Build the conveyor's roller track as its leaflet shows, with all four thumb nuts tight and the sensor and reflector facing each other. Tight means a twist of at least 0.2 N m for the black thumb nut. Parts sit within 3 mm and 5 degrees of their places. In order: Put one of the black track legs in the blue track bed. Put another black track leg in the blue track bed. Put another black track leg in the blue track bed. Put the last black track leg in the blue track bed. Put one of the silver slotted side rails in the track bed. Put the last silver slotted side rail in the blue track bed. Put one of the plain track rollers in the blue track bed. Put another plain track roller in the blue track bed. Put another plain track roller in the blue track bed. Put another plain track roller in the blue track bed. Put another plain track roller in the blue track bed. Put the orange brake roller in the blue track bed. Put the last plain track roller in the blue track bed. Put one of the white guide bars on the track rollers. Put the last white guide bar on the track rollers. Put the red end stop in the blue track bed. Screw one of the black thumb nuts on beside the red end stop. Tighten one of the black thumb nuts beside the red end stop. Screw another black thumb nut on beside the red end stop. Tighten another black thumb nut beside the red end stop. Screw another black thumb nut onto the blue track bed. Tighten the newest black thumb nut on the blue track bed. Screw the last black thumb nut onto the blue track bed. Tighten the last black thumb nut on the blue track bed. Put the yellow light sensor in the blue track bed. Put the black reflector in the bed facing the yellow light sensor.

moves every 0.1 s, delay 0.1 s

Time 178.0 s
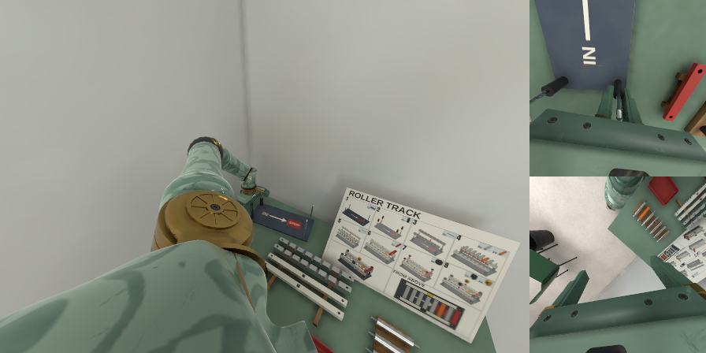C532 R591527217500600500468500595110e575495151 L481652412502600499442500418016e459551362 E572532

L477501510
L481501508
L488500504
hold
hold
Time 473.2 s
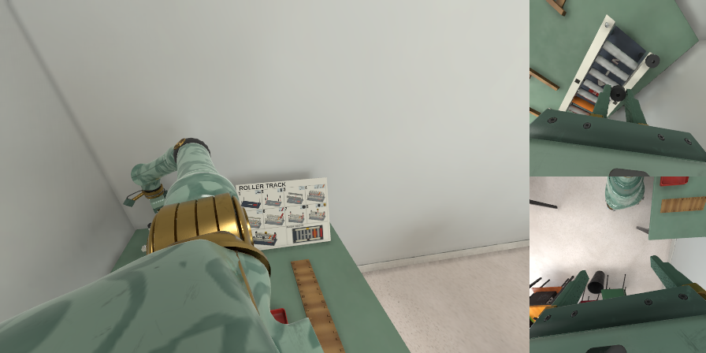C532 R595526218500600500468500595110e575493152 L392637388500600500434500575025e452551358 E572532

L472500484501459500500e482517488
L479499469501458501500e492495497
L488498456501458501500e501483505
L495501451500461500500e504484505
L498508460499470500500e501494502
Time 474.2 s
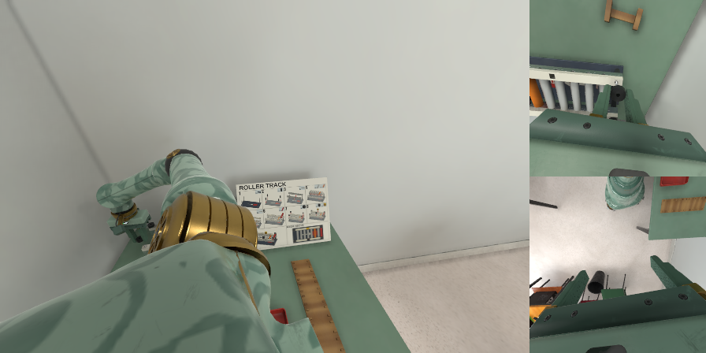C532 R595526218500600500468501595110e575493152 L381642364499600501401499485025e446557355 E572532

hold
L500499500
L500501500
L501505501
L501509501
L501512502
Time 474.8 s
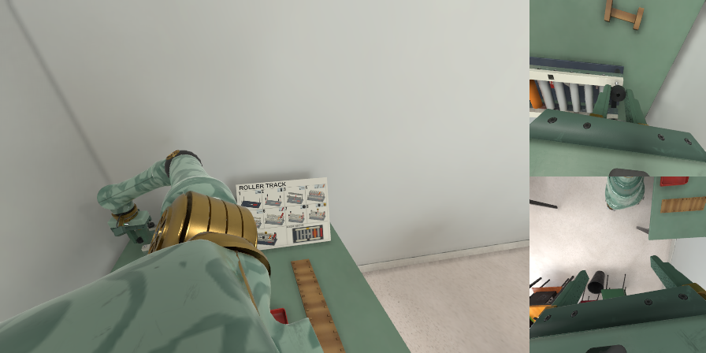C532 R595526218500600500468501595110e575493152 L381643365499600501401499485025e446558355 E572532

L501513501
L500511501
L500508500500500500500
L500507500
L500506500
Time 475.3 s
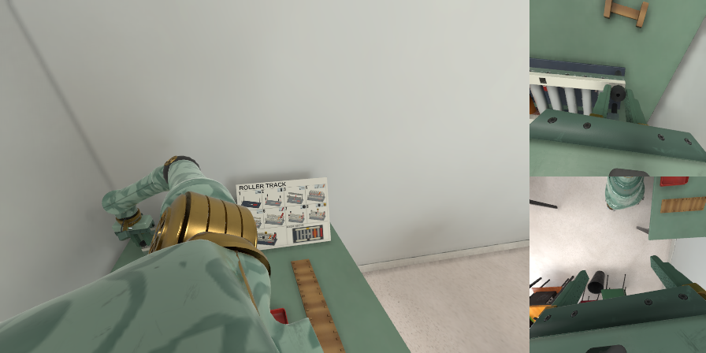C532 R595526218500600500468500595110e575493152 L381649365499600501401500485025e445561353 E572532

L500503500
hold
hold
L500501500500522500500
L500501500500544500500
L500501500500553500500
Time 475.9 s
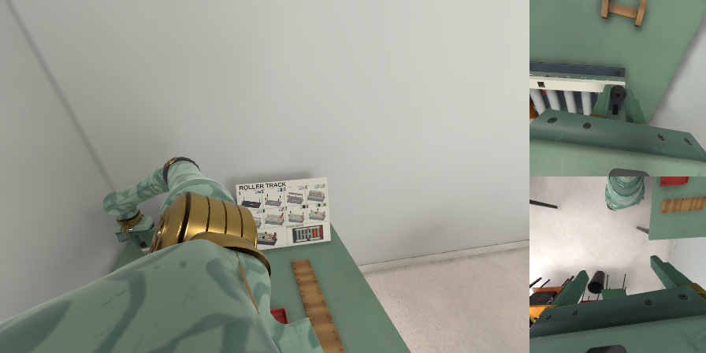C532 R595526218500600500468500595110e575493152 L381650365499600501400499497025e444562353 E572532

L499501500500554500500
L499501500500554500500
L499501500500555500500
L499501501500555500500
L498501501500554500500
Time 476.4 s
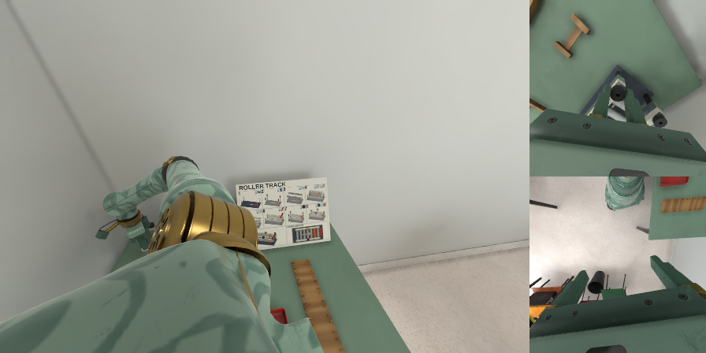C532 R595526218500600500468500595110e575493152 L381650365500600501442499581025e444561353 E572532

L498501501500554500500
L498501501500554500500
L498501502501554500500
L498501502501554500500
L498501502501555501500
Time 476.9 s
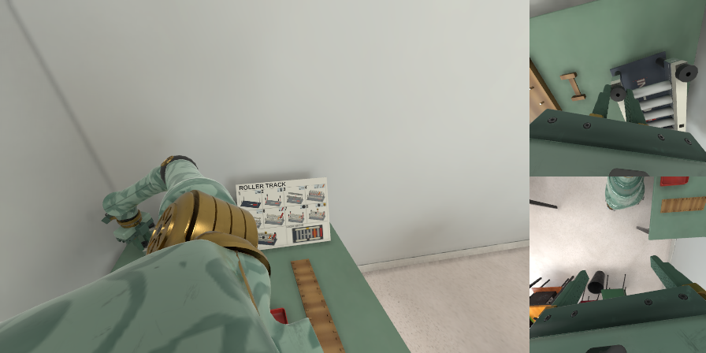C532 R595526218500600500468500595110e575493152 L381650365500600501536500593025e443561353 E572532

L498501503501555501500
L498501503501554500500
L498501503501554500500e501503499
L499500503501554500500
L499500503501554500500
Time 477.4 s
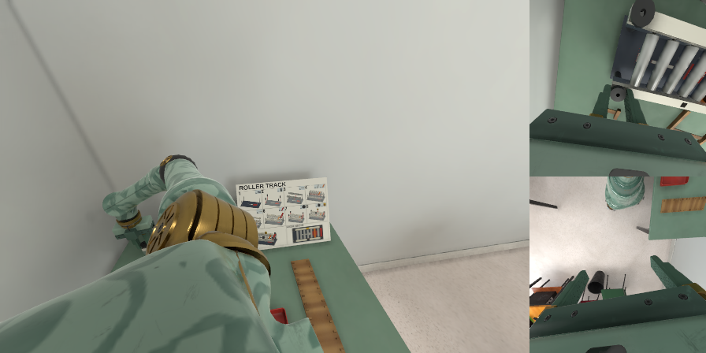C532 R595526218500600500468500595110e575493152 L381650365500600501598500521025e443561353 E572532

L499500503501554500500
L499500503501555500500
L500500503501555500500
L500500503500551500500
L500500503500532500500
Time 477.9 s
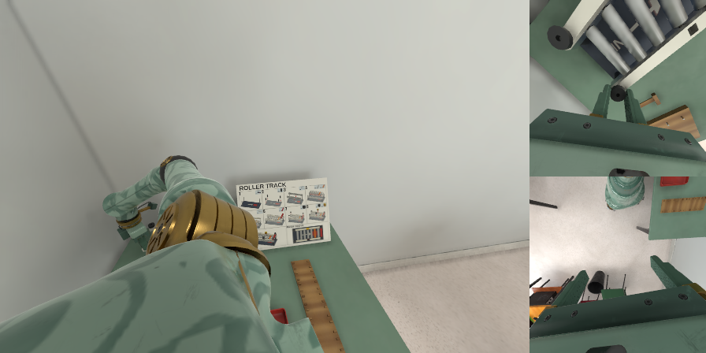C532 R595527219500600500468500595110e576493152 L381651365499600501571501429025e443561353 E572532

hold
hold
L501500503501501500500
hold
hold
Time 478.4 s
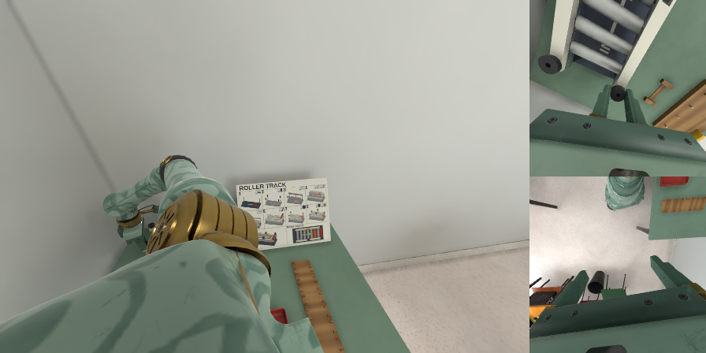C532 R595527219500600500468500595110e576493152 L381651365499600500548501412025e443560353 E572532

L501500503500500500510
L501500503501500500508
L500500501
hold
L499499499500496500500
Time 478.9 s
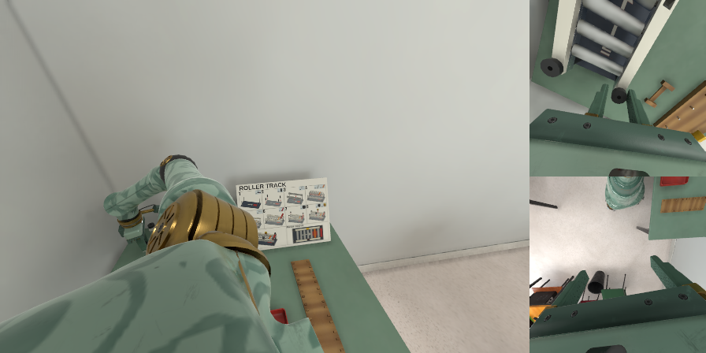C532 R595527218500600499468501595110e576493152 L381651365499600501548501412033e443560353 E572532

L500500499500478500500
L500500500500459500500
L500500500500450499500
L500500500500447499500
L500500499500447500500
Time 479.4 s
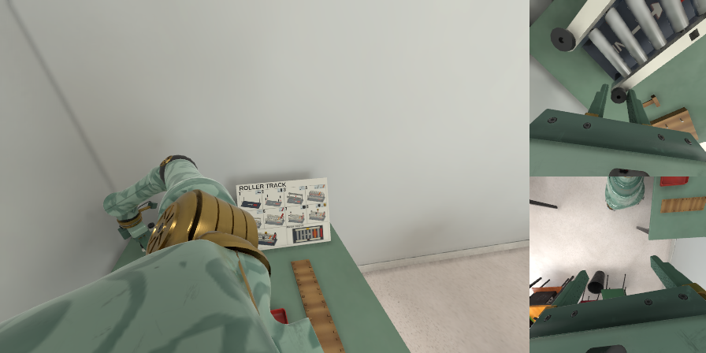C532 R595527218500600500468501595110e576493152 L381651365500600501584501446033e443561352 E572532

L500499500500447500500
L500499500500447500500
L500500500499447500500
L500500500499448500500
L500500500500448500500e504504501
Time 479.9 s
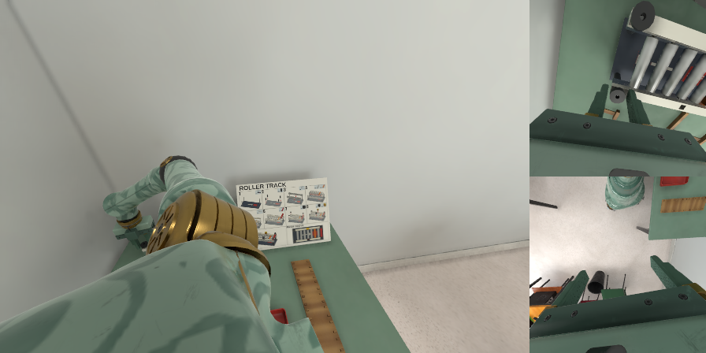C532 R595527218500600500468501595110e576493152 L381651365500600501591500541033e443561352 E572532

L500499500500447501500
L500500500500447500500
L500499500500447500500
L500500499500447500500
L500500500500447500500
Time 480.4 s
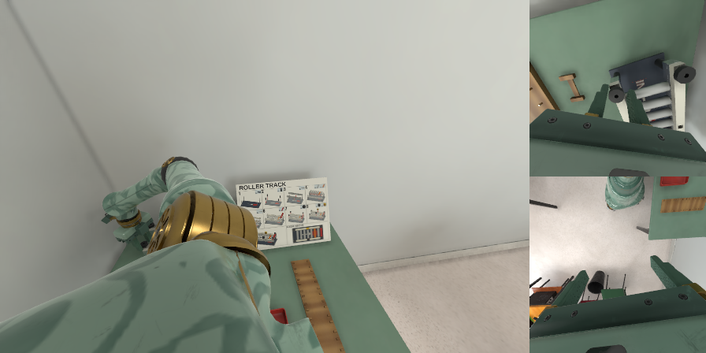C532 R595526218500600500468501595110e575493152 L381650365500600501517499599033e444562353 E572532

L500500500500448500500
L500500500499448500500
L500499500499447500500
L500500500500447500500
L500500500500447500500
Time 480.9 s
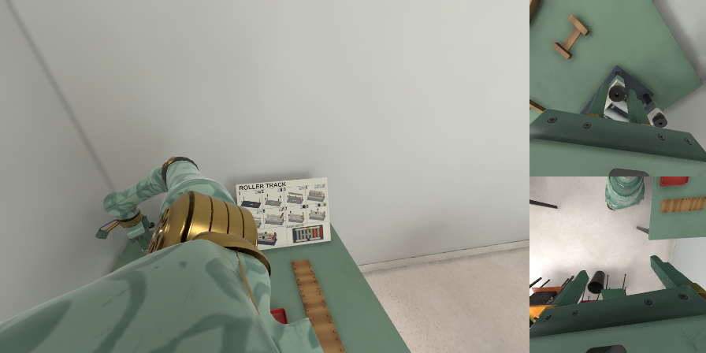C532 R595526218500600500468501595110e575493152 L381650365499600501428499569033e444562353 E572532

L500500500500447500500
L500500500500447500500
L500499500500447500500
L500499499500447500500
L500500500500448500500
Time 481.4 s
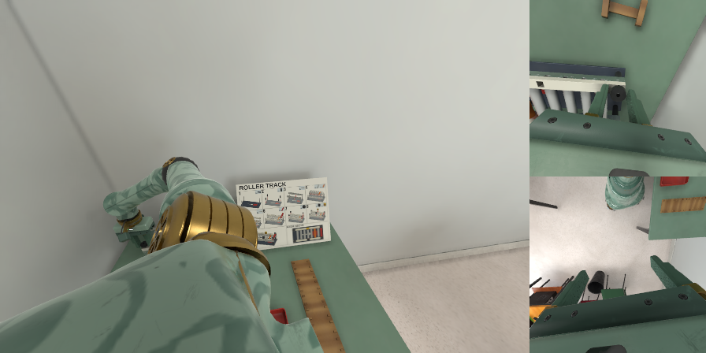C532 R595526218500600500468501595110e575493152 L381650365499600501402500478033e444562353 E572532

L500500500500448500500
L500500500500447500500
L500500500500450500500e502505500
L500500500500469500500
L500500500500489500500
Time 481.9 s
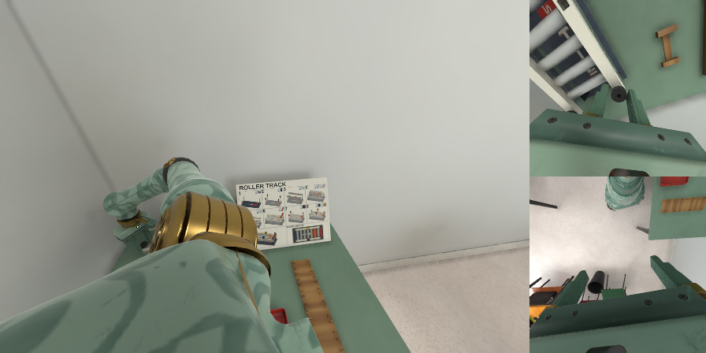C532 R595526218500600500468501595110e575493152 L381650365499600501463500407033e445563353 E572532

hold
hold
L500500499500500500467
hold
hold
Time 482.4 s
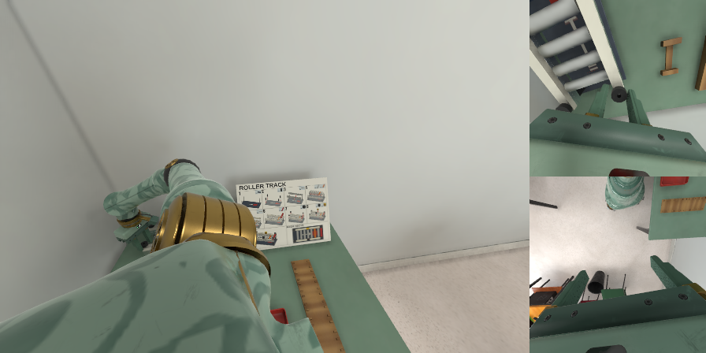C532 R595526218500600500468501595110e575493152 L381651365499600500472500404025e445563353 E572532

hold
L501499501500504500500
L501499501501522500500
L501499501501542500500
L501499501500552499500
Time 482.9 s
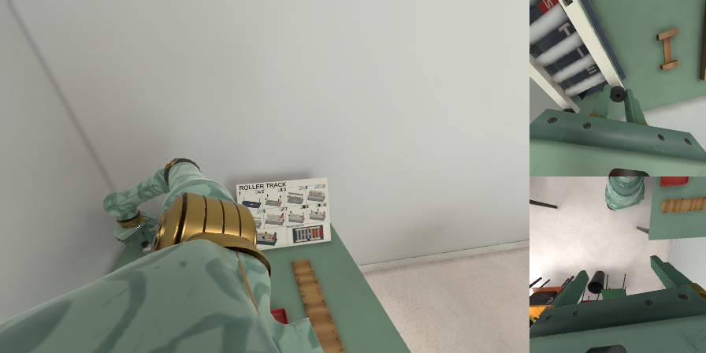C532 R595526218500600500468501595110e576493152 L381651365499600501452500412025e445563353 E572532

L500499501500554499500
L500499501500554500500
L500499501501553500500
L500499501501553500500
L500499501500553500500
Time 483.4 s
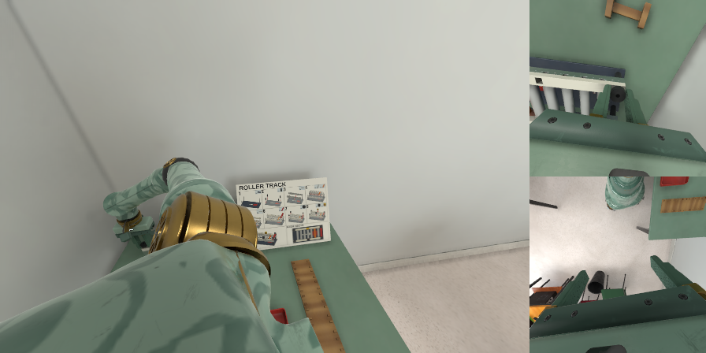C532 R595526218500600500468501595110e575493152 L381651365499600501400499491025e444562353 E572532

L500499501500553500500
L500499501500553500500
L499499501500553500500
L499499501500553500500
L499499501500554500500
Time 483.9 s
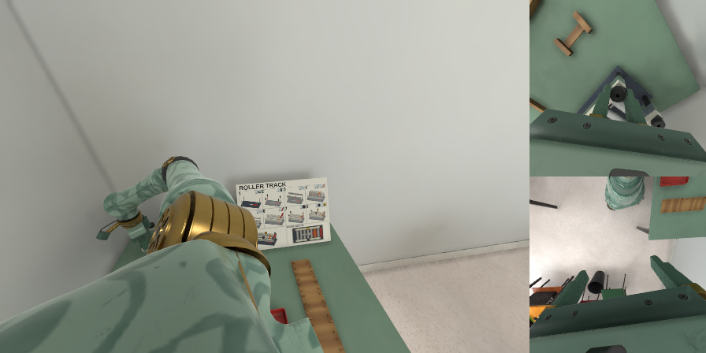C532 R595526218500600500468500595110e575493152 L381651365499600501438499578025e444561353 E572532

L499499501500554500500
L499499501500553500500
L499499502500553500500
L499499502500553500500e500503500
L498499502500553500500
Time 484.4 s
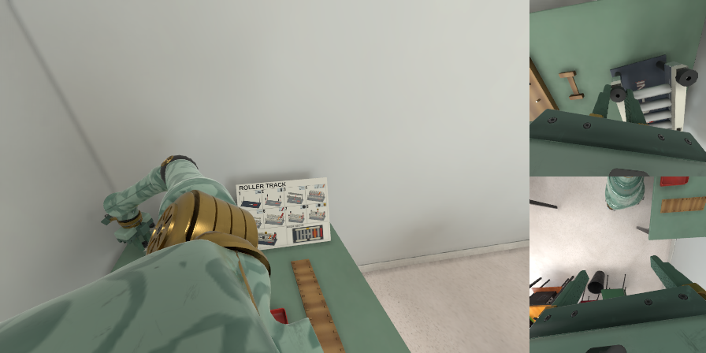C532 R595526218500600500468500595110e575493152 L382651365499600501531500595025e443561353 E572532

L499499502500553500500
L499499502501554500500
L499499502501554500500
L499498503501553500500
L499498503501553500500
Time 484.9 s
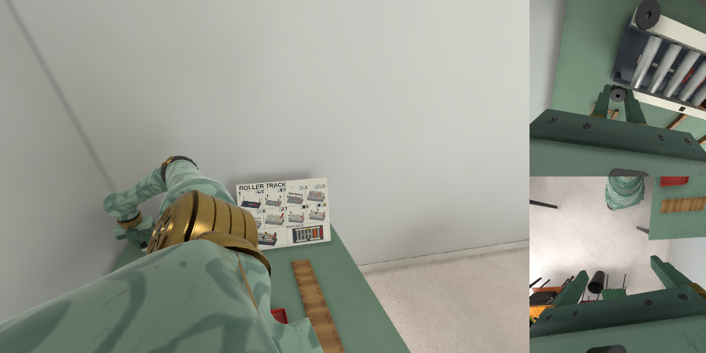C532 R595526218500600500468500595110e575493152 L381651365499600500596501526025e443561353 E572532

L499498503501553500500
L499498503501553499500
L499498503500553499500
L500498503500554500500
L500498503501550500500
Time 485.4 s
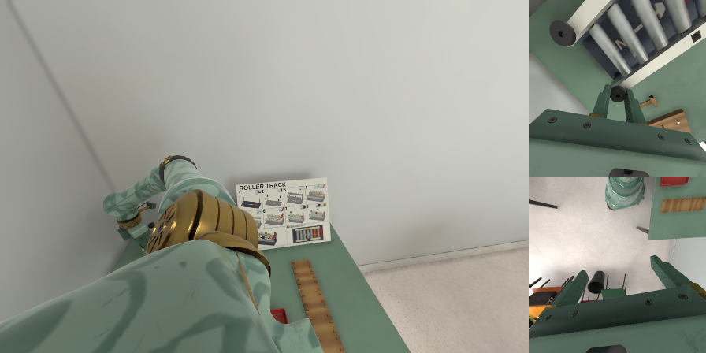C532 R595526218500600500468500595110e575493152 L381651365499600500575500434025e443561353 E572532

L500498502501531500500
L500498502501512500500
hold
hold
L500498502501499500510
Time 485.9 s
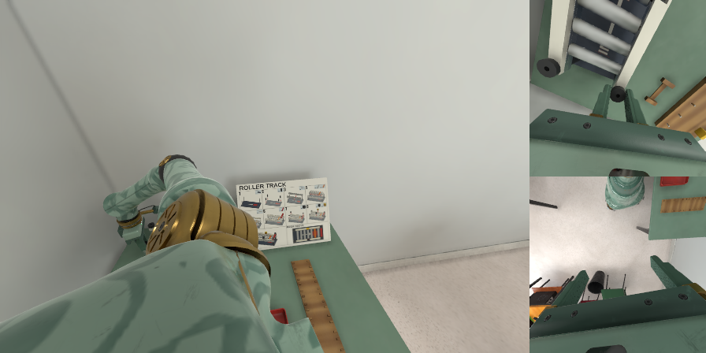C532 R595526218500600500468501595110e576493152 L381651365499600500545501411025e443560353 E572532

L500498502501499500508
hold
hold
L500500500500496500500
L500500500500478500500
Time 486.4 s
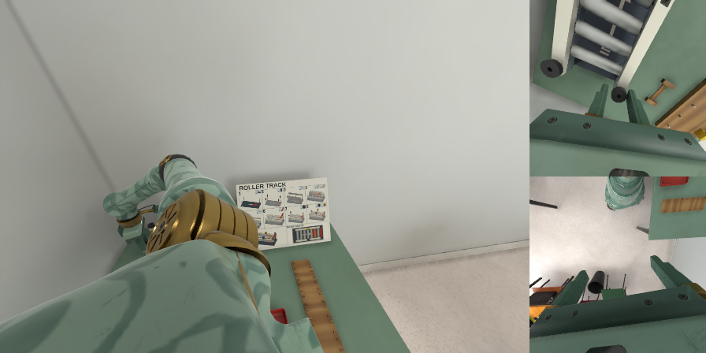C532 R595526218500600500468501595110e576493152 L381651365499600501546501411033e443560353 E572532

L500500500500459500500
L500500500500449500500
L500500499500447500500
L500500499500447500500e502503500
L500500500500447500500
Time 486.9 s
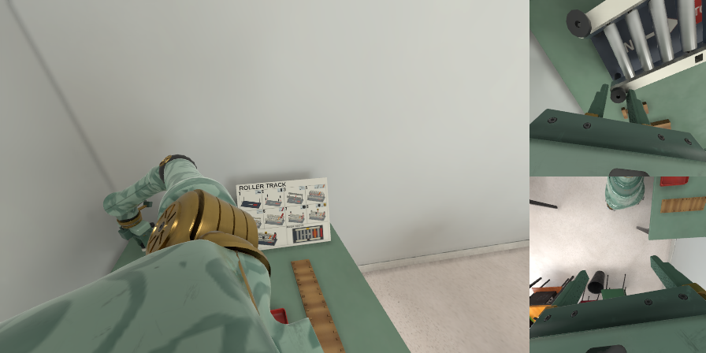C532 R595526218500600500468501595110e576493152 L381651365499600501596501471033e443560353 E572532

L500500500500447500500
L500499500500447500500
L500499500500448500500
L500500500500448500500
L500500500500447500500
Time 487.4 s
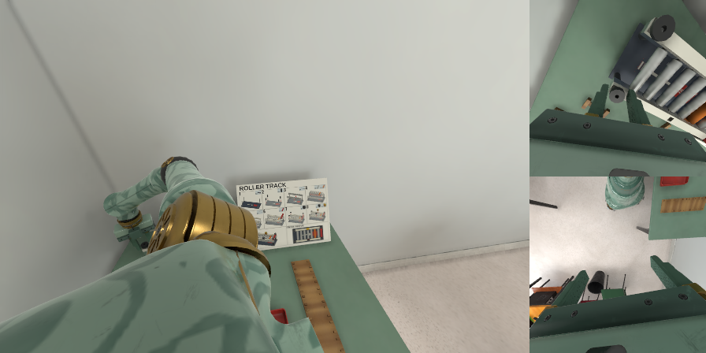C532 R595527219500600500468500595110e576494152 L381651365500600501577500563033e443561353 E572532

L500500500500447500500
L500499500500447500500
L500499500500447500500
L500500500499447500500
L500500500499448500500
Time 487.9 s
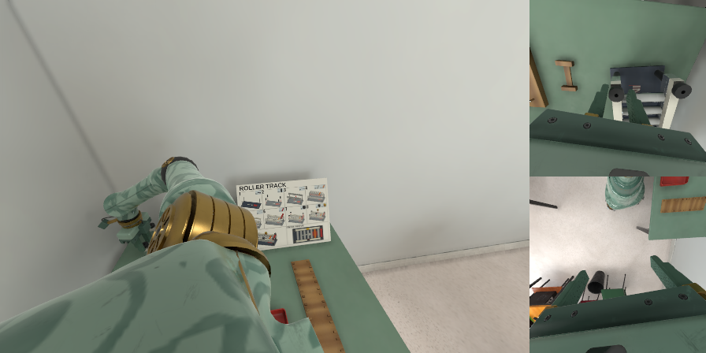C532 R595527219500600500468500595110e576494152 L381651365500600501490499599033e444562353 E572532

L500500499500448500500e502504501
L500500500500447500500
L500500500500447500500
L500499500500447500500
L500499499500447500500
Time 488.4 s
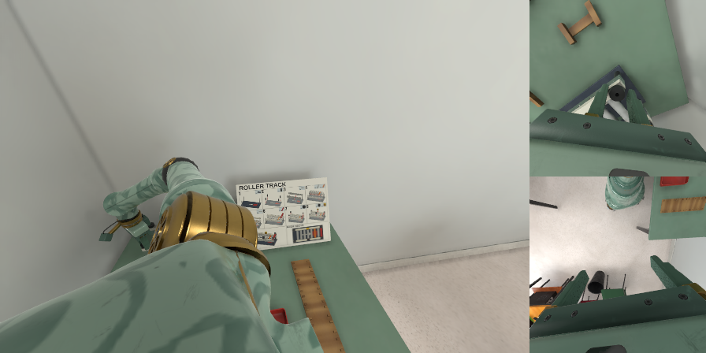C532 R595526218500600500468501595110e575493152 L381651365499600501412499547033e444562353 E572532

L500500500500447500500
L500500500500448500500
L500500500500448500500
L500500500500447500500
L500500500500447500500
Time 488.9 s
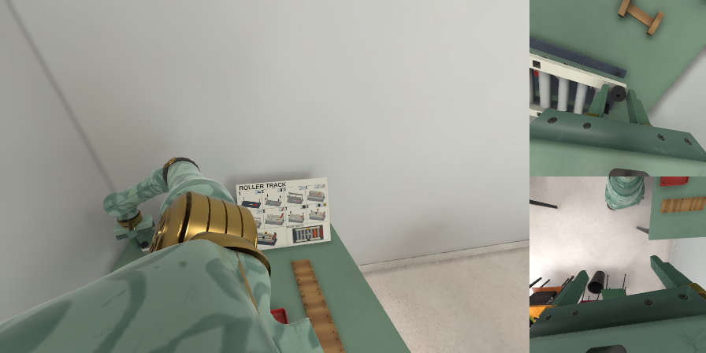C532 R595526218500600500468501595110e575493152 L381651365499600501412500453033e444562353 E572532

L500499500500447500500
L500499500500451500500
L500500500500469500500
hold
L500500500500498500500
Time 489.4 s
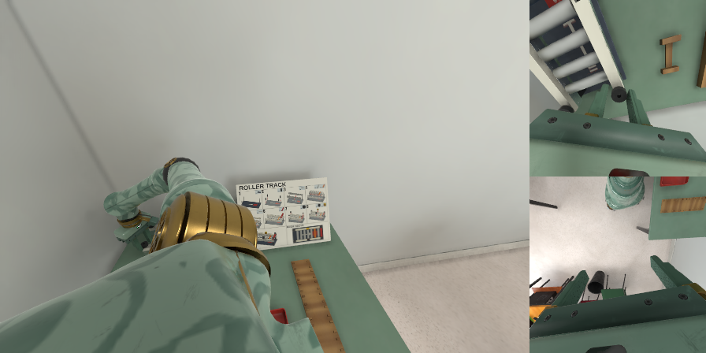C532 R595526218500600500468501595110e575493152 L381651365499600501469500405033e444562353 E572532

hold
hold
L500499500500501500467
hold
L500499502
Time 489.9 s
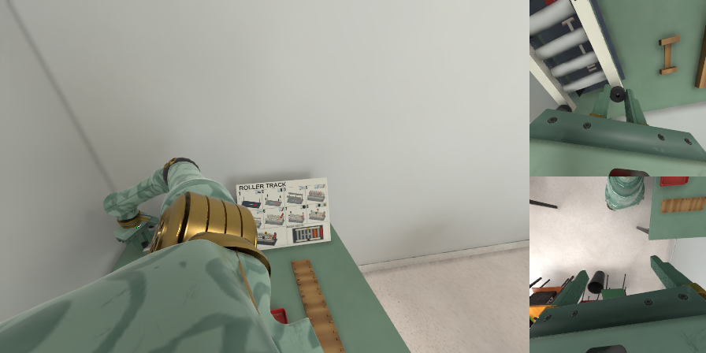C532 R595526218500600500468500595110e575493152 L381651365499600500469500405025e444562353 E572532

hold
L500499501501504500500
L500499501501522500500
L500499502500541499500
L500499502500551499500e500503499
L500499502501553500500
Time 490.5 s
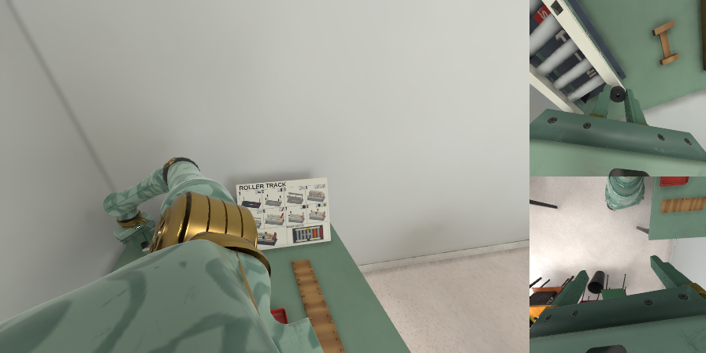C532 R595526218500600500468500595110e575493152 L381651365499600500442500419025e444562353 E572532

L500499501501553500500
L500499501501554500500
L500499501500554500500
L500499501500553500500
L500499501500553499500
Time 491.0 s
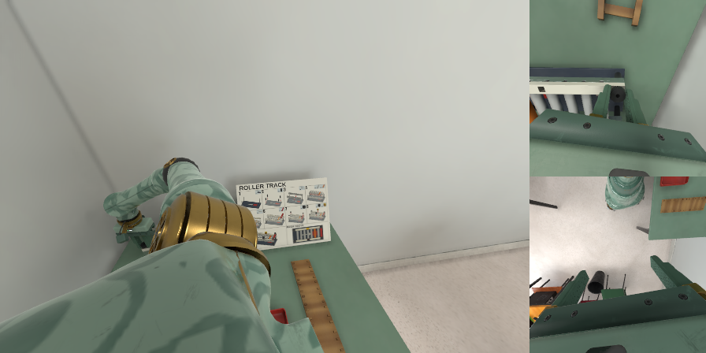C532 R595526218500600500468501595110e576493152 L381651365499600501400499503025e444562353 E572532

L500499501500554499500
L500499501501554500500
L499499501501553500500
L499499501500553500500
L499499502500554500500
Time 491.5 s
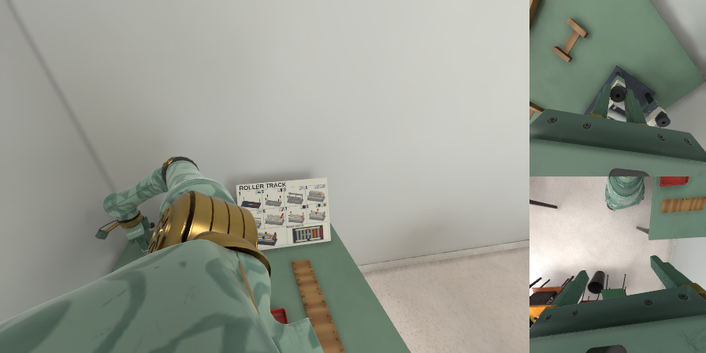C532 R595526218500600500468500595110e576493152 L381651365500600501447499585025e444562353 E572532

L499499502500554500500
L499499502500553500500
L499499502501553500500e502500500
L499499502501553500500
L499499502501554500500
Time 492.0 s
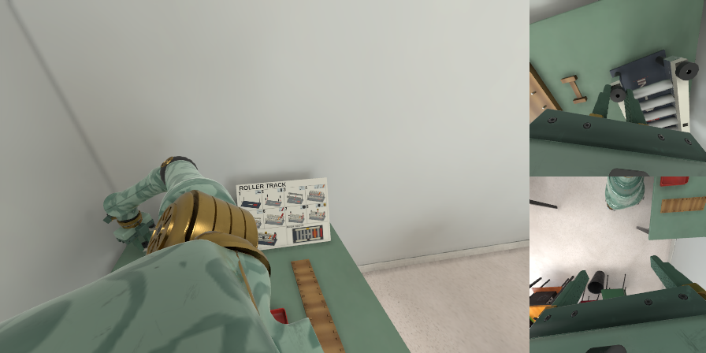C532 R595527218500600500468500595110e575493152 L381651365500600500541500591025e443562353 E572532

L499499502501554500500
L499498502501553500500
L499498502501553500500
L499498502501553500500
L499498502501554500500
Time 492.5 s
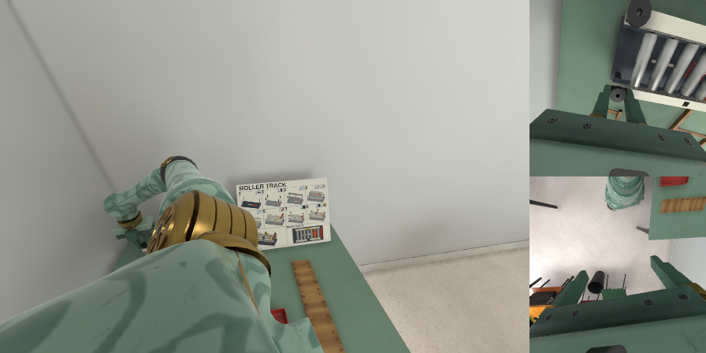C532 R595527218500600500468500595110e576493152 L381651365499600500599501517025e443561353 E572532

L499498502500554500500
L499498502500553500500
L499498502500553500500
L500498502501550500500e501501501
L500498502501532499500
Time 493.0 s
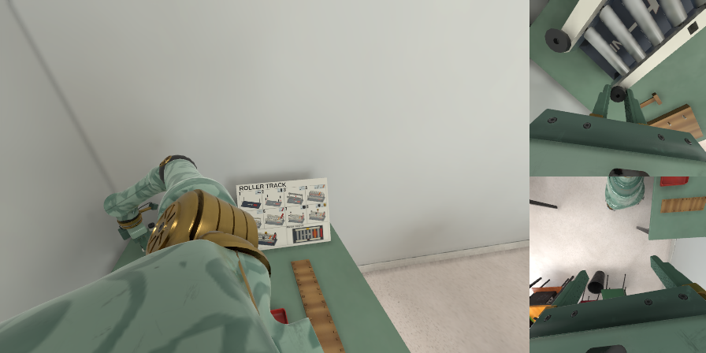C532 R595527218500600500468500595110e576494152 L381651365499600500569501427025e443560353 E572532

L500498502500512500500
hold
hold
L499498502500500500510
L499498502500500500508
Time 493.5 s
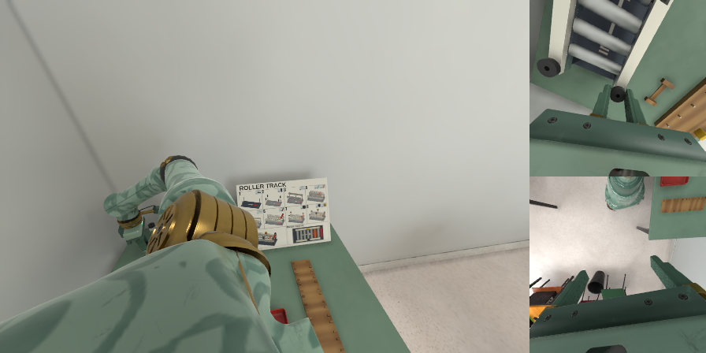C532 R595526218500600500468500595110e576493152 L381651365499600500546501411025e443561353 E572532

hold
L500500499
L500500499500496500500
L500500499500478500500
L500500500500459500500
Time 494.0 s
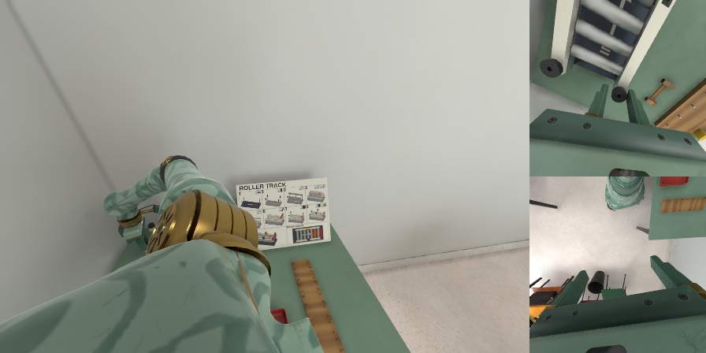C532 R595527218500600500468501595110e576493152 L381651365499600501548501412033e443561353 E572532

L500500500500449500500
L500499500500447500500
L500499499500447500500
L500500500500448500500
L500500500500447500500
